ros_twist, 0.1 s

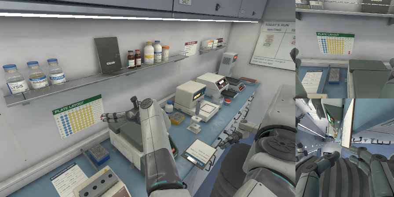R 236 -243 24, 32 94 -14, 14 -20 -97, 18, tips 0 -19 146, 12 17 147, -12 17 147. L 577 360 442, 98 0 -21, 0 -100 0, 126, tips 0 97 130, 12 -95 133, -12 -96 133. Camera 80 691 811, 62 -63 -47, -71 -70 1

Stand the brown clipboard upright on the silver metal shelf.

right_twist: {linear: {x: -0.018, y: 0.000, z: -0.049}, angular: {x: 0.44, y: 0.27, z: -0.39}}
right_gripper: {position: 0.019}
right_thumb: {thumb_x: 0.000, thumb_y: 0.000, thumb_z: 0.000}
right_index: {index_x: 0.000, index_y: 0.000, index_z: 0.000}
right_middle: {middle_x: 0.000, middle_y: 0.000, middle_z: 0.000}
left_twist: {linear: {x: 0.000, y: 0.000, z: 0.000}, angular: {x: 0.00, y: 0.00, z: 0.00}}
left_gripper: {position: 0.126}
left_thumb: {thumb_x: 0.000, thumb_y: 0.000, thumb_z: 0.000}
left_index: {index_x: 0.000, index_y: 0.000, index_z: 0.000}
left_middle: {middle_x: 0.000, middle_y: 0.000, middle_z: 0.000}
